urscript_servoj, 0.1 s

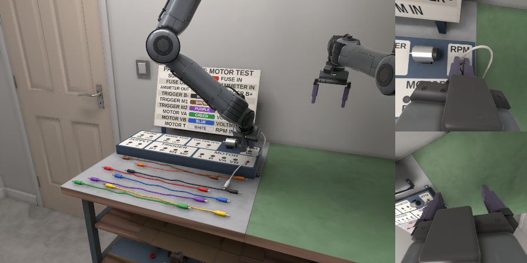R joints -2 4 -31 107 13 -103 18, 369 -78 1121, 0 2 -100, 1 -100 -2, 94. L joints -30 22 -48 91 44 -19 24, 211 168 943, 66 5 -75, 8 -100 0, 11. Torso joints 772. Base. Camera -732 -156 1353, 80 49 -34, 52 -85 1
servoj([-0.0385, 0.0618, -0.5330, 1.8744, 0.2193, -1.8001, 0.3083]) # right
rq_move(0) # right
servoj([-0.5256, 0.3763, -0.8409, 1.5845, 0.7731, -0.3304, 0.4266]) # left
rq_move(224) # left
set_torso([0.772])
set_base([0.000, 0.000, 0.0000])

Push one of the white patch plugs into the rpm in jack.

servoj([-0.5197, 0.3697, -0.8386, 1.5656, 0.7644, -0.3270, 0.4343]) # left
rq_move(255) # left
